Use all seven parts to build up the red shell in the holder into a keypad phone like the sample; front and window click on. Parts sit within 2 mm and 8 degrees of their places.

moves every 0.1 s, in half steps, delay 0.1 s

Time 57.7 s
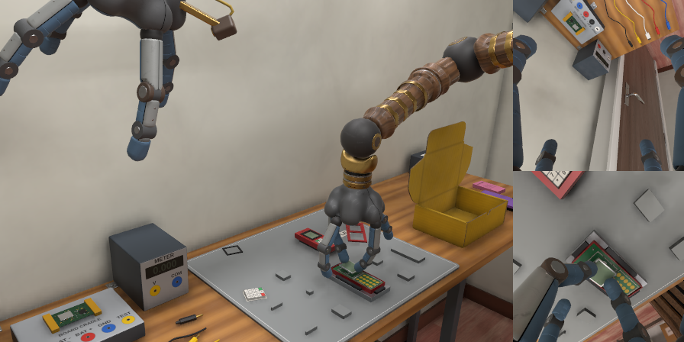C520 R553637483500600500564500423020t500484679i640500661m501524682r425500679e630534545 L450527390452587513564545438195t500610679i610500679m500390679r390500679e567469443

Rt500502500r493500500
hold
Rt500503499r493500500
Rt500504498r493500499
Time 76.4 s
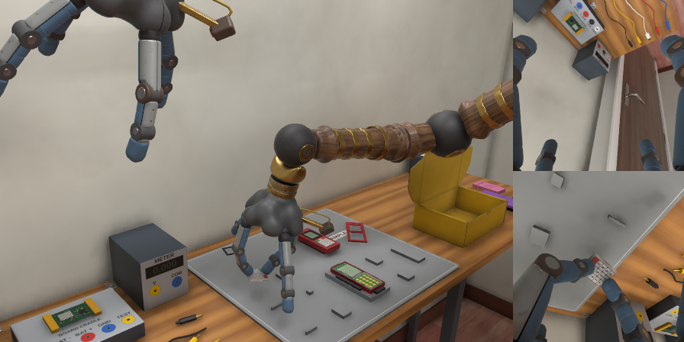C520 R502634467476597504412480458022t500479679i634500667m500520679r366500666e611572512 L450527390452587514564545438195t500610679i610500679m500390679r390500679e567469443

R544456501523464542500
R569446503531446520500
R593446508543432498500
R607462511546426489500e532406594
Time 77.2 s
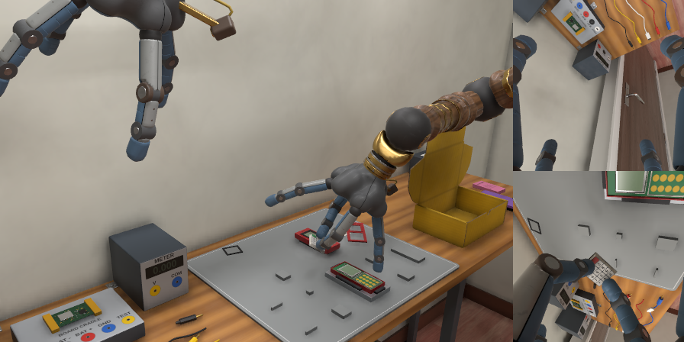C520 R538618470450586510495508400022t500479679i634500667m500520679r366500666e642557539 L450527390452587513564545438195t500610679i610500679m500390679r390500679e566469443

R600540510533430467500e492402540
R570544512517446453500e479454512
R542544508503460439500e472512488
R525546502496466441500e470540477
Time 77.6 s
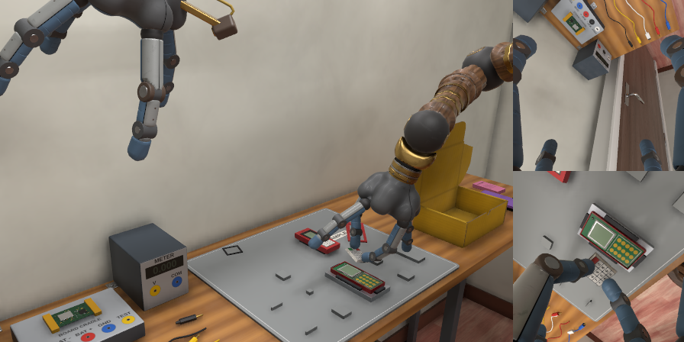C520 R558627473471595507545520413022t500479679i634500667m500520679r366500666e643540548 L450527390452587513564545438195t500610679i610500679m500390679r390500679e566469443

R515550499493470453500e459528477
R507544498496480471500
R503532497498492489500
R503518499499498497500
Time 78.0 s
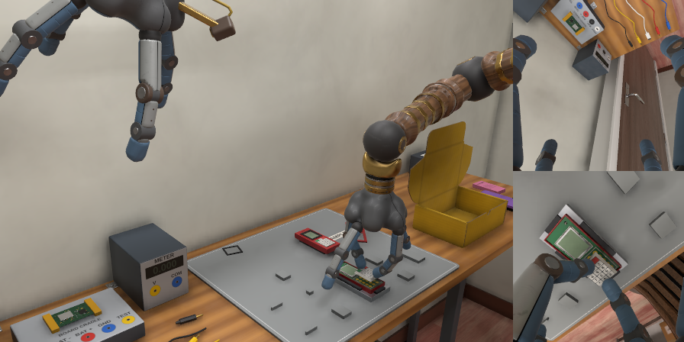C520 R562637473499600500564501423022t500479679i634500667m500520679r366500666e636545543 L449527390452587513564545438195t500610679i610500679m500390679r390500679e566469443

hold
hold
R499498497
hold
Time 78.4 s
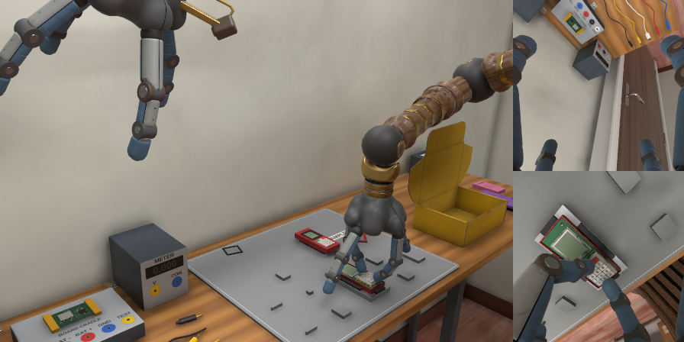C520 R562639473500600500564500423022t500479679i634500667m500520679r366500666e636546543 L450527390452587513564545438195t500610679i610500679m500390679r390500679e567469443

hold
hold
R499498496
hold
hold
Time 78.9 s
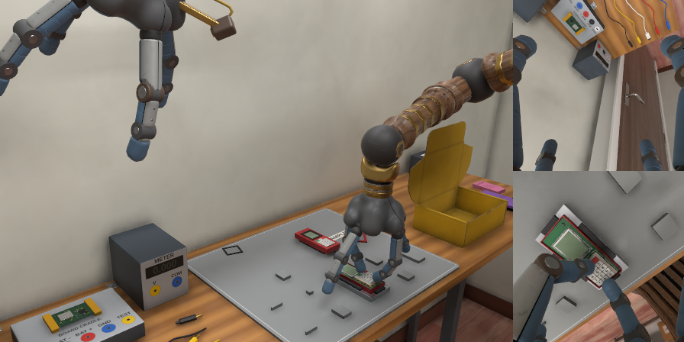C520 R562639473500600500564500423022t500479679i634500667m500520679r366500666e636546543 L450527390452587513564545438195t500610679i610500679m500390679r390500679e567469443

R501500498
R501502498
R501504498500498500500
R501506496
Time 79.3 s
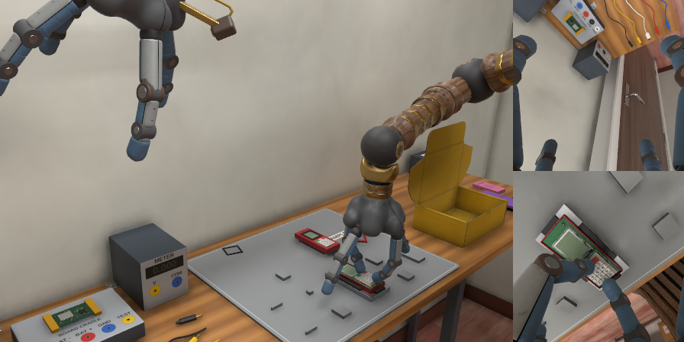C520 R562639473500600500564500423022t500479679i634500667m500520679r366500666e636546543 L450527390452587513564545438195t500610679i610500679m500390679r390500679e567469443

R501504496
R499502497
hold
hold
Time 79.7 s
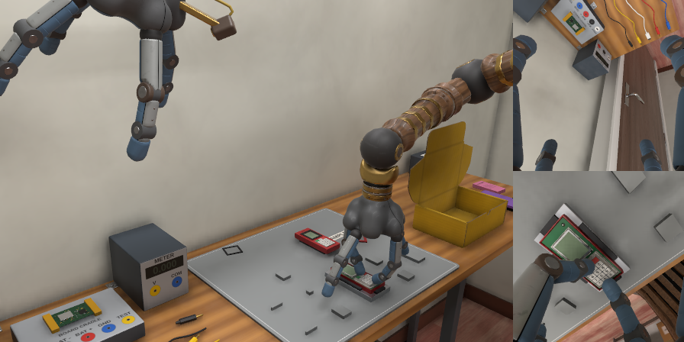C520 R562640473500600500565500424022t500479679i634500667m500521679r366500666e636547543 L450527390452587513564545438195t500610679i610500679m500390679r390500679e567469443

hold
Rt500502499i501500499m500498498r499500500
Rt500497500i505500496m500503500r494500497
Rt500492500i510500492m500508500r491500494
Rt500490501i511500491m500510501r490500492
Rt500493500
hold
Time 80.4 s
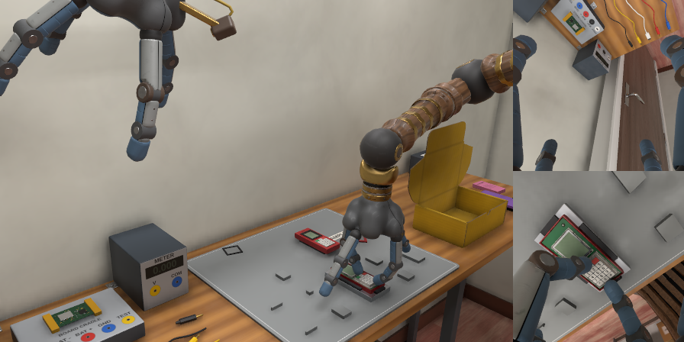C520 R562640473500600500565500424034t500473679i642500661m500526679r357500661e636547543 L450527390452587513564545438195t500610679i610500679m500390679r390500679e567469443

Rt500499500
hold
R501490496502502501500
R503472499502504501500
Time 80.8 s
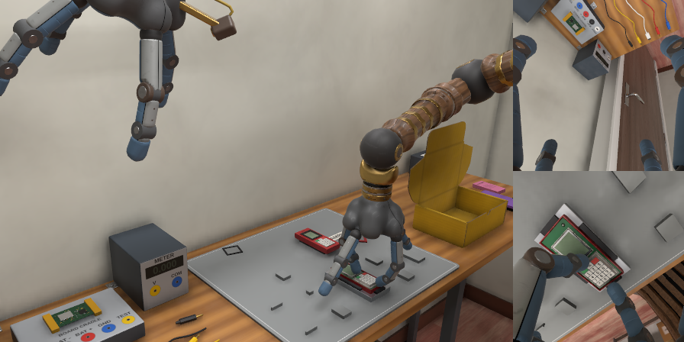C520 R562640473500600500565500424042t500469679i646500657m500531679r356500659e636547543 L450527390452587513564545438195t500610679i610500679m500390679r390500679e567469443

R504454506503514514500
R507440515507530539500
R513438530510544557500
R515444546508550562500
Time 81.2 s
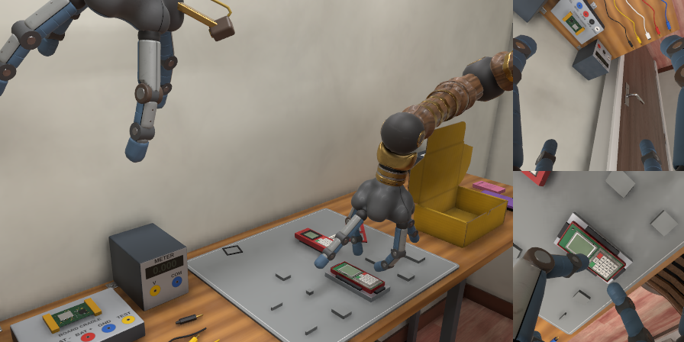C520 R562629476481598506550515414042t500469679i646500657m500531679r356500659e644546545 L449527390452587514564545438195t500610679i610500679m500390679r390500679e567469443

R512450562501558551500e629534495
R510458578489570532500e608536483
R507470592479578518500e593548472
R507482594476580515500e580558461
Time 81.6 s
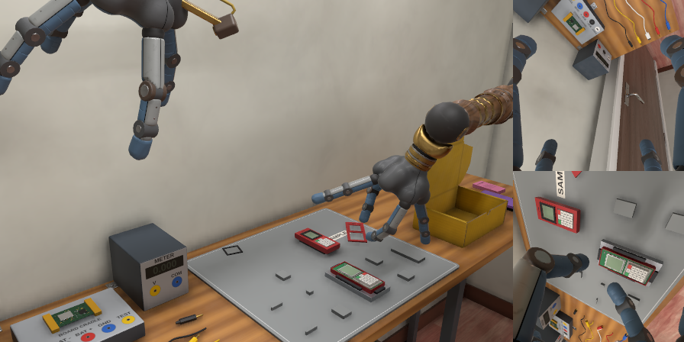C520 R564620489457588518505522403042t500469679i646500657m500531679r356500659e672553545 L450526390452587514564545438195t500610679i610500679m500390679r390500679e566469443

R507492592475580517500
R509500593474580518500
R511510593476580519500
R510520591476578519500
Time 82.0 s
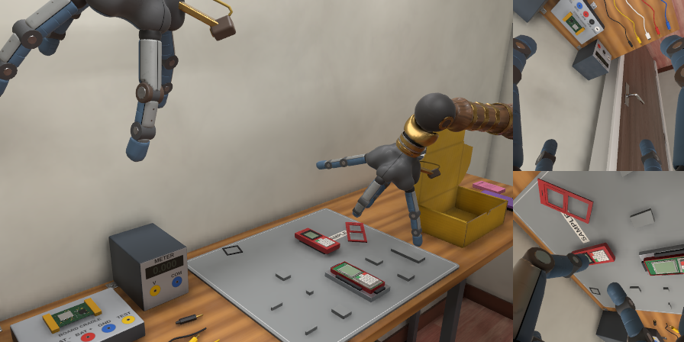C520 R566618514460588526439496421042t500469679i646500657m500531679r356500659e689567534 L450527390452587513564545438195t500610679i610500679m500390679r390500679e566469443

R509532588475576517500e519556447
R506544585473576511500e495548456
R503552575467568497500
R501554556458554474500
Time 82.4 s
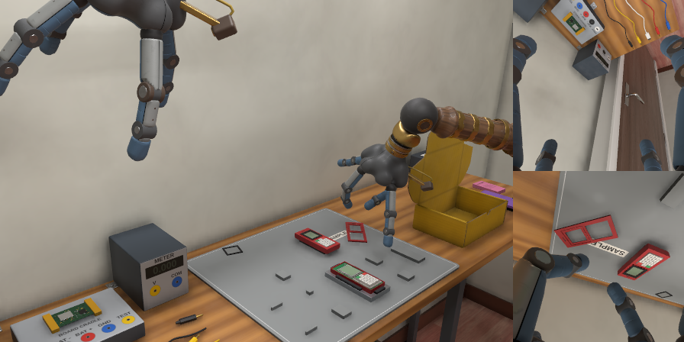C520 R568625532466589529410477464042t500469679i646500657m500531679r356500659e694580522 L450527390452587513564545438195t500610679i610500679m500390679r390500679e566469443

R499552538454542462500
R497548520462534465500
R497544509473526473500
R499534502488514487500
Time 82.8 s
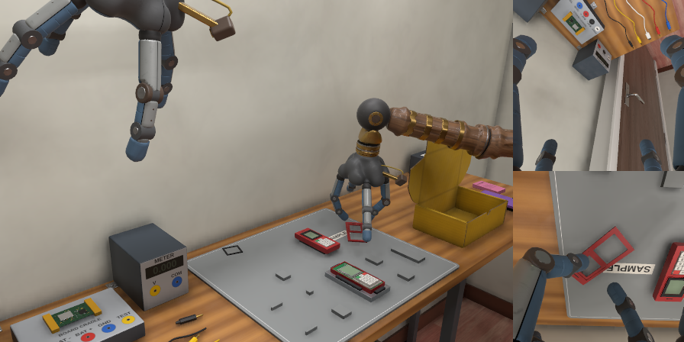C520 R568639541497600503400497506042t500469679i646500657m500531679r356500659e675582523 L449527391452587513564545438195t500610679i610500679m500390679r390500679e566469443

R503522499499506497500
hold
R501500496
hold
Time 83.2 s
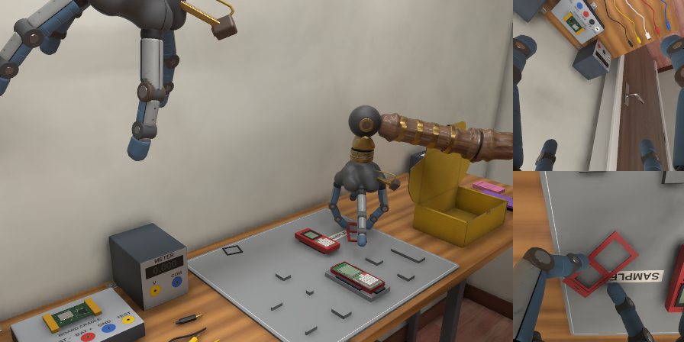C520 R569643541500600500401500511042t500469679i646500657m500531679r356500659e671583522 L450527390452587513564545438195t500610679i610500679m500390679r390500679e566469443

hold
R499506497
R499512497
R501510496
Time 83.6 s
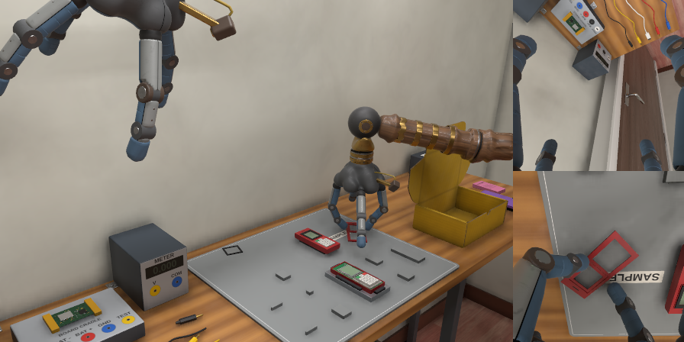C520 R568644541500600500401500511042t500469679i646500657m500531679r356500659e671583522 L450527390452587513564545438195t500610679i610500679m500390679r390500679e566469443

R501504496
R501502498
hold
hold
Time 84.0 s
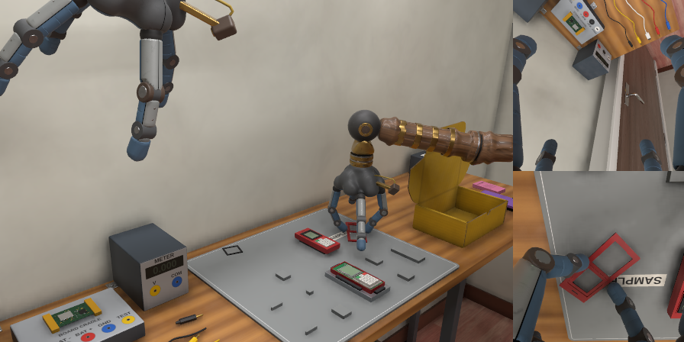C520 R568646541500600500401500511042t500469679i646500657m500531679r356500659e671584521 L450527390452587513564545438195t500610679i610500679m500390679r390500679e566469443

hold
R501496498t500505500m500494500
hold
Rt500506500m500494500
Rt500506500m500494499
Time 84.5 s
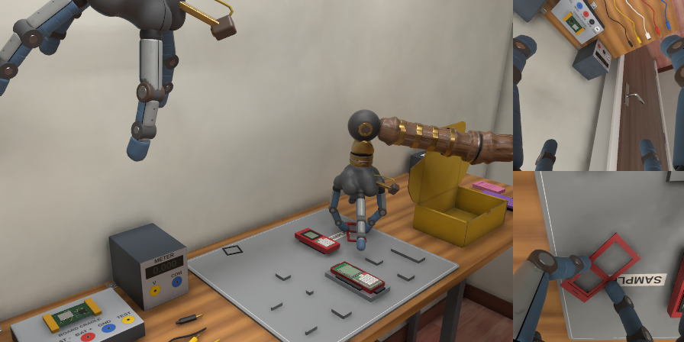C520 R568646541500600500401500511035t500473679i646500657m500527680r356500659e671584522 L450527390452587513564545438195t500610679i610500679m500390679r390500679e566469443

Rt500503499i498500502m500494498r500500499
Rt500503498i494500505r502500501
Ri493500506m500494497r503500502
Ri492500506r501500500
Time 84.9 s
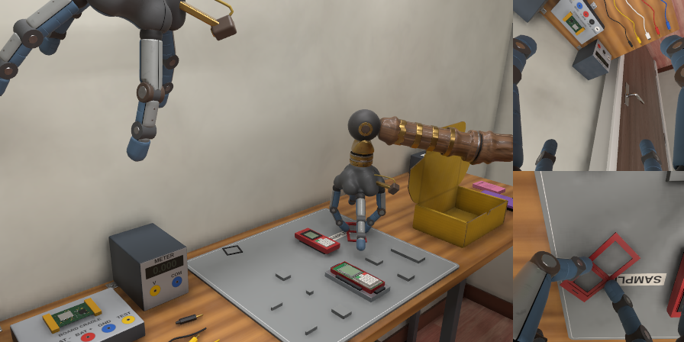C520 R568646541500600500401500511031t500475679i643500660m500526680r361500663e671584522 L450527390452587513564545438195t500610679i610500679m500390679r390500679e566469443

Ri494500505
hold
hold
Ri498500501r495500496
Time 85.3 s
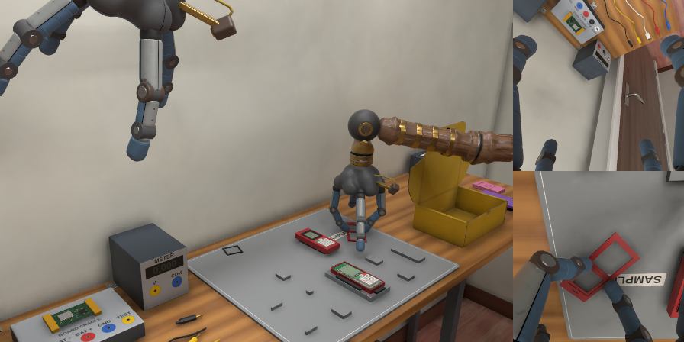C520 R568646541500600500401500511031t500475679i637500665m500525679r365500667e671584522 L450527390452587513564545438195t500610679i610500679m500390679r390500679e566469443

hold
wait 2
R501496496e497494509
hold
R501494498
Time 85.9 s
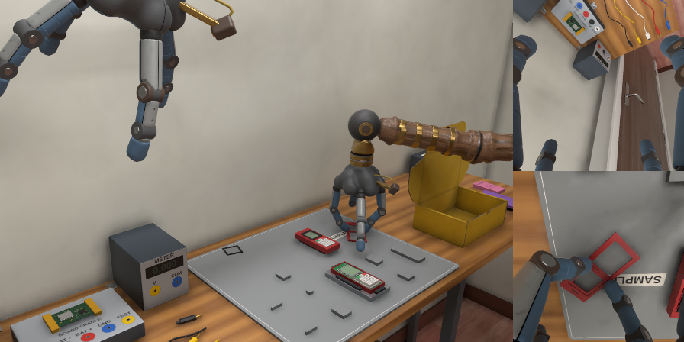C520 R568645541500600500401500511031t500475679i634500666m500525679r364500666e671583522 L450527390452587513564545438195t500610679i610500679m500390679r390500679e566469443

R501478496500498500500
R500460494503494503500
R500448487519492517500
R503442480535490534500e580500490
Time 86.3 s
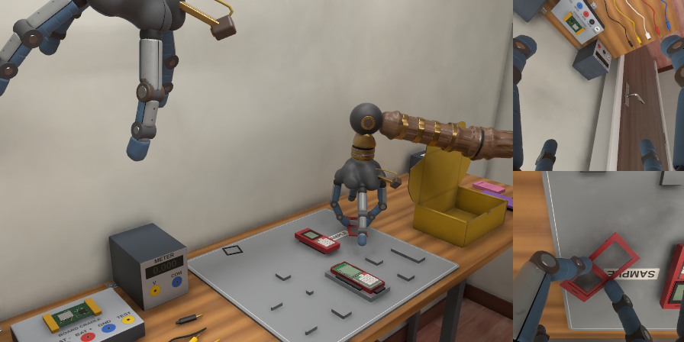C520 R568640541497600503400497508031t500475679i634500666m500525679r364500666e672582523 L450527390452587513564545438195t500610679i610500679m500390679r390500679e566469443

R501436460542484543500e601492491
R498430440544476543500e594496481
R491432412532470530500e554500485
R482440390516466510500
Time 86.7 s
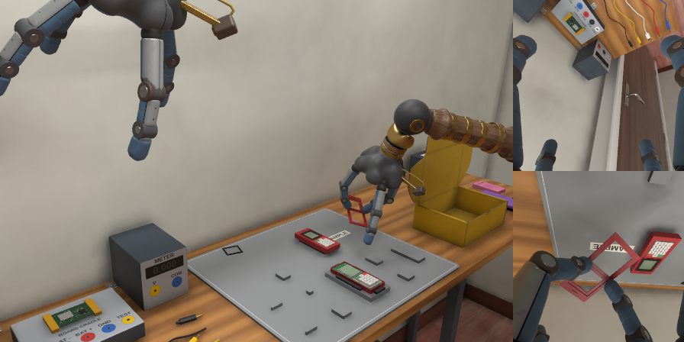C520 R567625531465589530406467488031t500475679i634500666m500525679r364500666e691582520 L450527390452587514564545438195t500610679i610500679m500390679r390500679e566469443

R475458379505462498500
R474478372505460493500
R476502370505460493500
R479520369502460494500
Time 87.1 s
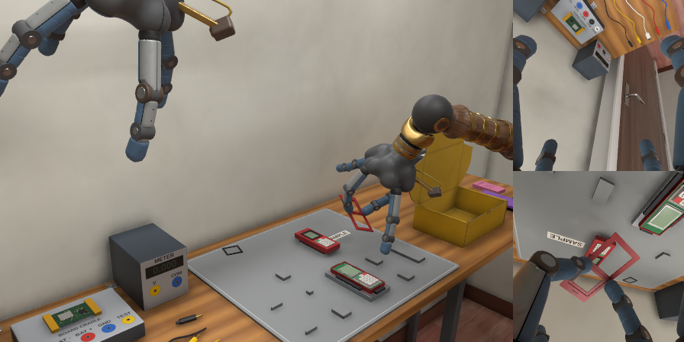C520 R561617505458587525414470460031t500475679i635500666m500525679r364500666e687581522 L449527390452587513564545438195t500610679i610500679m500390679r390500679e566469443

R481532393495466483500
R482540426488476464500
R483542447483482452500e384526473
R485546459482486449500e392518474
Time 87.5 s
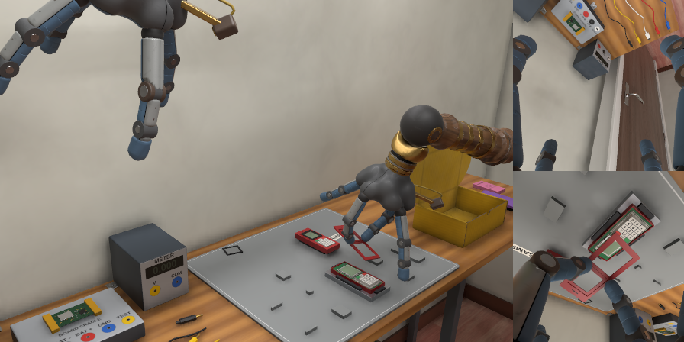C520 R558624485467593513420480443031t500475679i635500666m500525679r364500666e671582524 L450527390452587513564545438195t500610679i610500679m500390679r390500679e566469443

R492554469485488452500e399476510
R495546483491490467500e425458531
R498532493e466470524
R503518499e492486512
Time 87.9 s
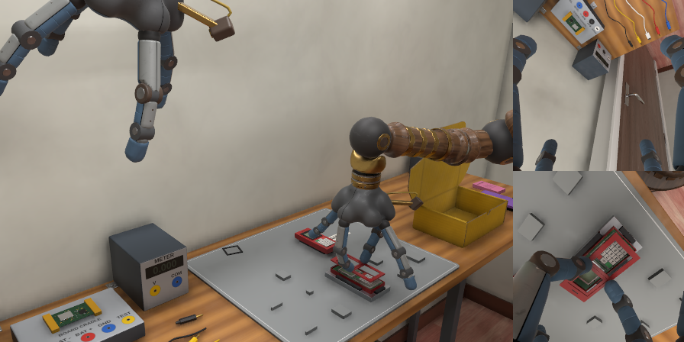C520 R556637478500600501423500436031t500475679i635500666m500525679r364500666e650580523 L449527390452587513564545438195t500610679i610500679m500390679r390500679e566469443

R504506499500500500500e498494506
R503500499
hold
hold
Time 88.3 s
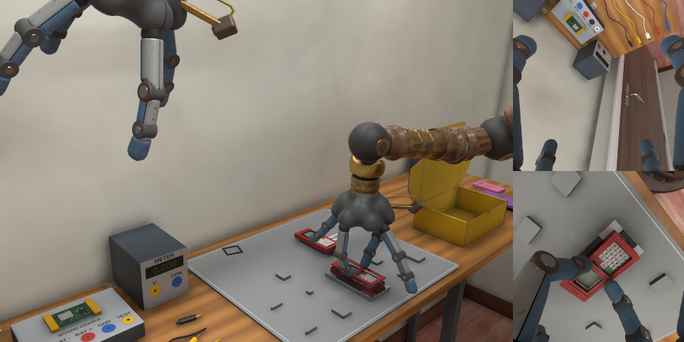C520 R557638478500600500423501436031t500475679i635500666m500525679r364500666e649578525 L450527390452587513564545438195t500610679i610500679m500390679r390500679e567469443

hold
R501500498
R501502496
R501506496
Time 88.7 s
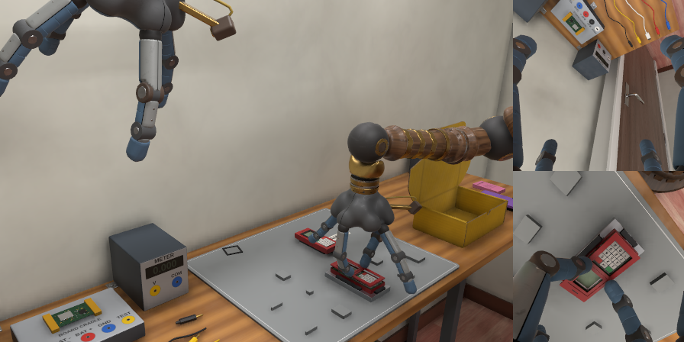C520 R557639478500600500423500436031t500475679i635500666m500525679r364500666e649578525 L450527390452587513564545438195t500610679i610500679m500390679r390500679e566469443

R501506498
R501504498
hold
R501500498
